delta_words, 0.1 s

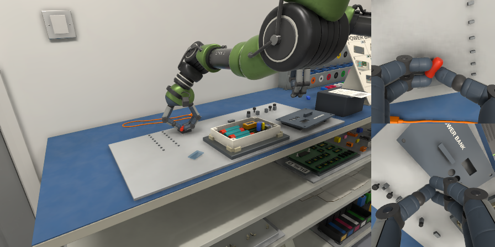R 360 203 749, 0 100 0, -3 0 -100, 0, tips 0 -6 145, 12 4 146, -12 3 146. L -30 287 692, 0 100 0, -99 0 -15, 3, tips 0 11 129, 12 -10 131, -12 -8 131. Base. Camera 308, -3 36 93, 100 7 0

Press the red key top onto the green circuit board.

Rt500503499i500498500m500498499 L down 6 away 1 tipaway 0 close 2t500496498i500505497m500502499 B500500500
